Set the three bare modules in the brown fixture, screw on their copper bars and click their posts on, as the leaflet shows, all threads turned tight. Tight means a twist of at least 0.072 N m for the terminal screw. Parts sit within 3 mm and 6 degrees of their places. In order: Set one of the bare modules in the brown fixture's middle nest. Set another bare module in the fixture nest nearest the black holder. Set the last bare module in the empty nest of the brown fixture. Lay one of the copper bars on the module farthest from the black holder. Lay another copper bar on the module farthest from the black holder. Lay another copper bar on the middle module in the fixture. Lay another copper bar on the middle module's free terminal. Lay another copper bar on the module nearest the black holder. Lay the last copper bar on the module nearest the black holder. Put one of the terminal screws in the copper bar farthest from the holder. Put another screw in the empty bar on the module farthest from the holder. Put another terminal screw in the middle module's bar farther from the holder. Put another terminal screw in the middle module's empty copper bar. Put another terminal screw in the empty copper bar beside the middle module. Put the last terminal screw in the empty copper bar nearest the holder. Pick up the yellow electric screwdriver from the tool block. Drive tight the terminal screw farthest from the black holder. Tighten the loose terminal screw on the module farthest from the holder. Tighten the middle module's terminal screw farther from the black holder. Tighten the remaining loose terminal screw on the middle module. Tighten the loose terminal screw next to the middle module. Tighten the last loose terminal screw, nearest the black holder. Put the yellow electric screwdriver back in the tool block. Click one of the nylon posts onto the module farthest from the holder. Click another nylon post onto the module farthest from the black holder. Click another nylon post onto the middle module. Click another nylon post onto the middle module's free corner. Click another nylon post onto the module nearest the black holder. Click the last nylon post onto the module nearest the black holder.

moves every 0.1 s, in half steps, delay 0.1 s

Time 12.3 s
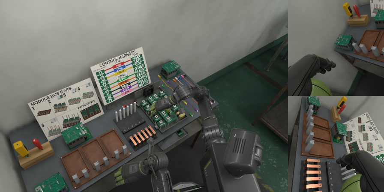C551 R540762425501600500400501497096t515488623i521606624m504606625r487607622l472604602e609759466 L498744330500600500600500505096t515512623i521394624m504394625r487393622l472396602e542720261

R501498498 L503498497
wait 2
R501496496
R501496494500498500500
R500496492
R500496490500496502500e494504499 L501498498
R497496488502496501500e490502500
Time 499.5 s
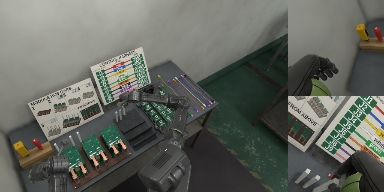C551 R483789462500600500443500582000t515536624i516557625m507545563r490542556l478542551e573756442 L407740329500600500599500487065t515494624i521413625m504413625r487413622l472410609e448715253

R467440423500502498500
R449458424
R433474427
R426486431e417438503
R421494435e413438496
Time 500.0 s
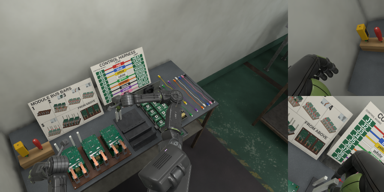C551 R470776441500600500444500583000t515536624i516557625m507545563r490542556l478542551e553740445 L407740329500600500599500487065t515494624i521413625m504413625r487413622l472410609e448715254

R419494437e409444489
R419496435e405452482
R421496435e406458475
R424496438
R436498447
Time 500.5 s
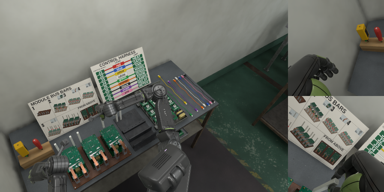C551 R448775424501600500444500583000t515536624i516557625m507545563r490542556l478542551e528727439 L407740329500600500599500487065t515494624i521413625m504413625r487413622l472410609e448715254

R449502459
R466504471
R481508482
R492504492
hold
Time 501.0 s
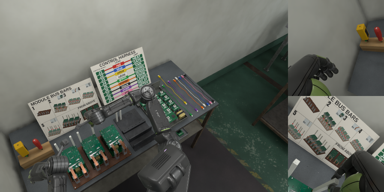C551 R437777416501600500444500583000t515536624i516557625m507545563r490542556l478542551e517726435 L407740329500600500599500487065t515494624i521413625m504413625r487413622l472410609e448715254

hold
hold
R502502500
R502506501
R502510501
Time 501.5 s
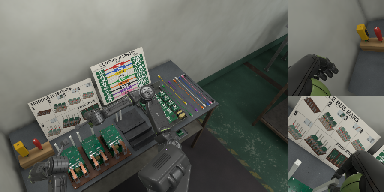C551 R437778416500600500444500583000t515536624i516557625m507545563r490542556l478542551e518726435 L407740329500600500599500487065t515494624i521413625m504413625r487413622l472410609e448715254

R500512502
R500510502
R502508501
R504508501
R502508500
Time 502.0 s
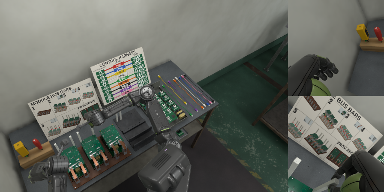C551 R437781417500600500444500583000t515536624i516557625m507545563r490542556l478542551e518728436 L407740329500600500599500487065t515494624i521413625m504413625r487413622l472410609e448715254

R501506498
R501504498
hold
hold
hold
R503496495500500502500
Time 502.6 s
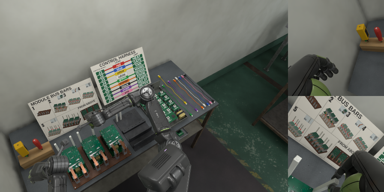C551 R437783418500600500444500583000t515536624i516557625m507545563r490542556l478542551e518729436 L407740329500600500599500487065t515494624i521413625m504413625r487413622l472410609e448715254

R502498493502500501500
R504498493503500503500
R504498493503502503500
R505498495503502503500e499490496
R503498495e497492495
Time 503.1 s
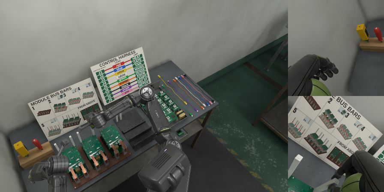C551 R437783417498600502444497583000t515536624i516557625m507545563r490542556l478542551e518728436 L407740329500600500599500487065t515494624i521413625m504413625r487413622l472410609e448715254

R503498495502500501500
Rt501509497i501491497r500501500
Rt500503499i500497499
Rt500499500i500501500r500499500
Rt500497500i500503500r500499500
Rt500495500i499505500
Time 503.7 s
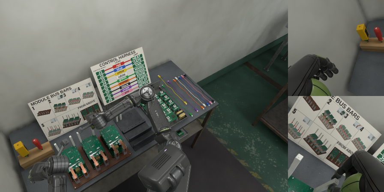C551 R437783417497600503444496583001t515535624i516558625m507545563r490542556l478542551e518728436 L407740329500600500599500487065t515494624i521413625m504413625r487413622l472410609e448715254

Rt500493500i499507500m500498503r500500503l500499503
Rt500495500m500498505r500499504
Rm500499507r500499507l501498506
Rl500499503
Rr500500504
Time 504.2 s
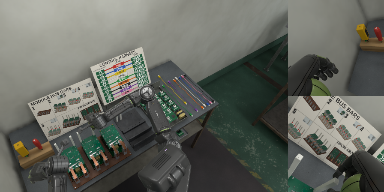C551 R437783417497600503444496583011t515528624i515566625m507543568r490541560l478540554e518728436 L407740329500600500599500487065t515494624i521413625m504413625r487413622l472410609e448715254

Rm499500502r500500502l500500502
Rm499500502r500500502
Rr500500502
Rm500500502l500500502
Rm500500502
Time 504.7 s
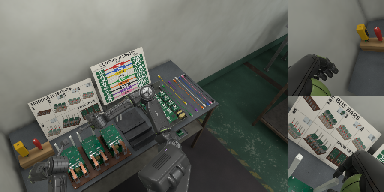C551 R437783417497600503444496583012t515528624i515566625m506543572r490540566l478540558e518728436 L407740329500600500599500487065t515494624i521413625m504413625r487413622l472410609e448715254

Rm500500502
R501496498m500501502l501500501
R501488498
R501476498
R503462495
R506456490
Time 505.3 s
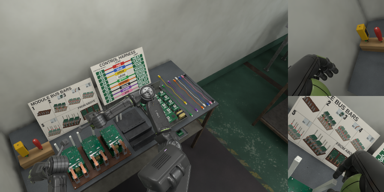C551 R437779416497600503444496583012t515528624i515566625m506544574r490540566l479540560e519726436 L407740329500600500599500487065t515494624i521413625m504413625r487413622l472410609e448715254

R512470481
R516490473
R513506478
R506514490
R503516497
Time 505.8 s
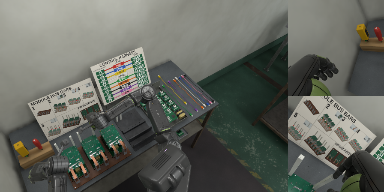C551 R440776412497600503444496583012t515528624i515566625m506544574r490540566l479540560e519725435 L407740329500600500599500487065t515494624i521413625m504413625r487413622l472410609e448715254

R501514498
R501514498
R502516500
R502516501
R504516501i499504501
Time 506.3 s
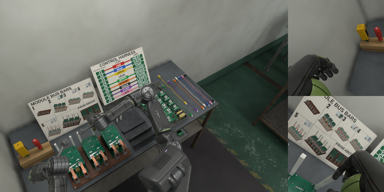C551 R440778412496600504444494583011t515528624i515563624m506544574r490540566l479540560e518726435 L408740329500600500599500487065t515494624i521413625m504413625r487413622l472410609e448715254

hold
Ri499504502
Ri499504502
R504518499
Ri499504501
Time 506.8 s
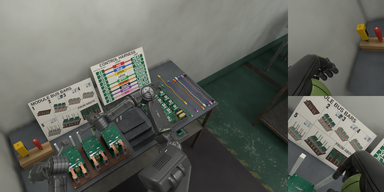C551 R440778412495600504445494583011t515528624i515564625m506544575r490540566l479540560e518726435 L408740329500600500599500487065t515494624i521413625m504413625r487413622l472410609e448715254

hold
hold
R504510501i500504501
R502498501i500505501
R495492514
R487490524i500499500e502494500
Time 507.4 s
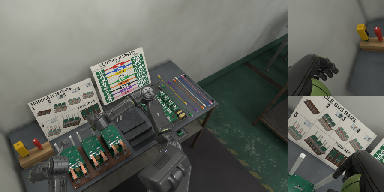C551 R440778412496600504444495583012t515528624i515566626m506544575r490540566l479540560e518726435 L407740329500600500599500487065t515494624i521413625m504413625r487413622l472410609e448715254

R490504519t501504499i501492498m500500499r500500499l500500499
R496522509t501509498i501487497m500500497r500500497l500500497
R500530502t500502500i500496499m500500499r500499500l500499500
R501526498t500504500i500496499m500500499r500500499l500500499
R501514498t499496501i499505501m500500502r500500502l500500502
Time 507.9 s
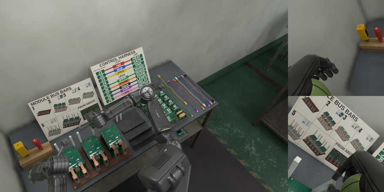C551 R437781417497600503444496583003t515534623i516560624m506544573r490540564l479539558e518727436 L407740329500600500599500487065t515494624i521413625m504413625r487413622l472410609e448715254

R501504498t500497501i499505501
Ri499506501
Ri500502501
Rt500505500i500495500
hold
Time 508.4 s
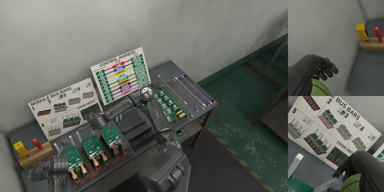C551 R437783416497600503444496583009t515530624i515565626m506544575r490540566l478539560e518728436 L407740329500600500599500487065t515494624i521413625m504413625r487413622l472410609e448715254

Ri501493500
Rt500504500i501494500
Rt500503500i500499500
Rt500504500
Rt500502499i501494498
Rt501507497i502487496m500500498r500500498l501500498
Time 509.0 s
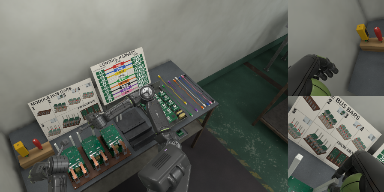C551 R437783417497600503444496583001t515537625i515560626m506544575r490540566l478539560e518728436 L407740329500600500599500487065t515494624i521413625m504413625r487413622l472410609e448715254

Rt501512495i503481494m500500497r500500497
Rt501514495i503481493l501500497
R503496495m500500497r500500497
R503494495i503483494m500500497r500500497l500500498
R503492495m500500497l500500498
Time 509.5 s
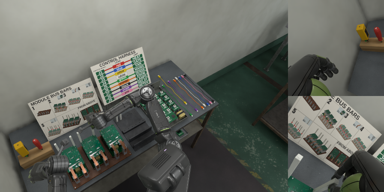C551 R437783417497600503444496583000t515537624i516557626m506544570r490540562l479540556e518728436 L407740329500600500599500487065t515494624i521413625m504413625r487413622l472410609e448715253

Rm500500497r500500497l500500498
R501490496
Ri503483493m500500497r500501497l500501498
hold
hold
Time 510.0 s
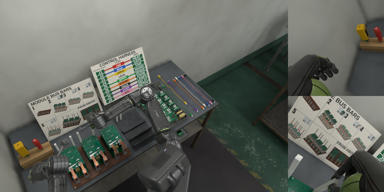C551 R437783417497600503444496583000t515536624i516557626m506544566r490541558l479540553e518728436 L407740329500600500599500487065t515494624i521413625m504413625r487413622l472410609e448715253

R501496498t501508497i501492497
R501500498t500501500i500500501m500500501r500499501l500499501
Rt500498500i500502500
Rt500496500i500504500
Rt500491500i499508499m500500502r500500502l500500502
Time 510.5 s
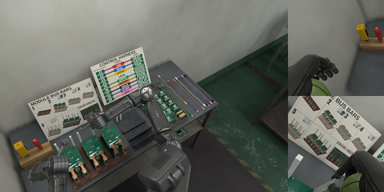C551 R437783417497600503444496583003t515534624i516560626m507544567r490540559l478540554e518728436 L407740329500600500599500487065t515494624i521413625m504413625r487413622l472410609e448715253

Rt500493500i499508498m500499504r500500502l500500503
Rt500496500i499505499
Ri500501500m500500505r500500502l500500503
R503492497m500500502r500500502
R503480497m500500502r500500502
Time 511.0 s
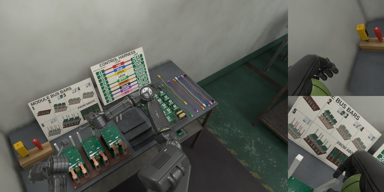C551 R437783417497600503444496583012t515528624i515567625m507543572r490540562l478540557e518728436 L407740329500600500599500487065t515494624i521413625m504413625r487413622l472410609e448715254

R506464501m500500502r500500502l501500501
R510450508r500500502l501500501
R527456526500500498500r500500502e533488509
R549478550e559506523
R566494569498500499500r500500502e582524532
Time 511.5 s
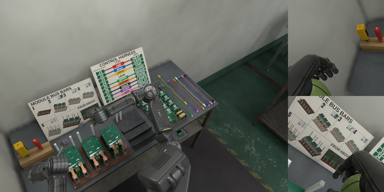C551 R443774422498600503444496583012t515528624i515566626m507543574r490540565l479540559e526726439 L407740329500600500599500487065t515494624i521413625m504413625r487413622l472410609e448715254

R572500577497498497500l500499501
R572504577497498497500
R569508574
R567518573500500498500
R563530573
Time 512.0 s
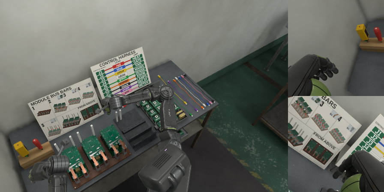C551 R460776442500600500443499582012t515528624i515566626m507543574r490540566l479539560e545736444 L408740329500600500599500487065t515494624i521413625m504413625r487413622l472410609e448715254

R558540572
R556544573500500500500
R550552564
R538558546
R523554527
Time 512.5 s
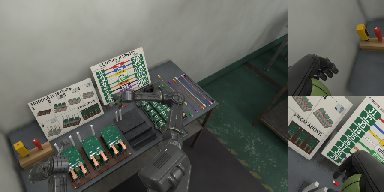C551 R475790462500600500443501582012t515528624i515566626m507544574r490540566l479539560e566750444 L408740329500600500599500487065t515494624i521413625m504413625r487413622l472410609e448715253

R509540510
R502522500
hold
R501498498
hold
hold
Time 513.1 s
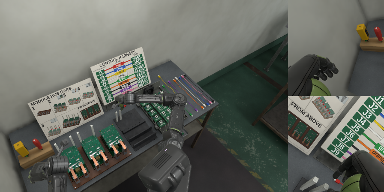C551 R476797463500600500443500582012t515528624i515566626m507544574r490540566l479539560e568752443 L407740329500600500599500487065t515494624i521413625m504413625r487413622l472410609e448715253

R501508498t500502500i500497499
R501520498500498500500t501506499i501492498m500500498r500501498l500501498
R501530498t500501500i500497499m499500500r500501500l500501500
R502534500t500505499i500495499m500500499r500501498l500500499
R501532498t499497501i499504501m500500501r500500501l500500501
